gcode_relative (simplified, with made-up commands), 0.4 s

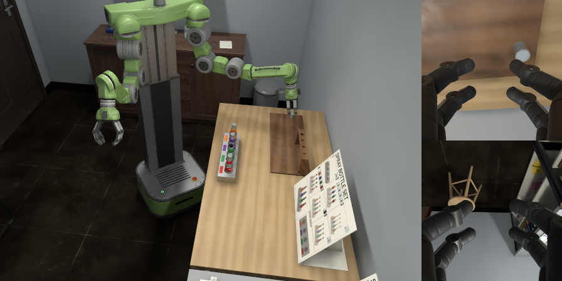R 522 -469 289, 43 -26 -87, 52 85 0, 40, tips 18 -28 146, 18 28 147, -18 28 146, -18 -28 146. L 508 595 98, 17 17 -97, -71 70 -1, 38, tips 19 27 146, 18 -27 147, -18 -27 147, -18 27 147. Base. Camera 1704 -651 1254, -66 38 -65, 49 87 2

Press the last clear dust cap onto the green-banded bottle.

T1 G91 G1 X-0.1 Y0.3 Z0.2 A0.0 B0.0 C0.0 S40.4
T2 G91 G1 X-22.3 Y41.8 Z-18.8 A0.3 B0.0 C6.3 S38.2
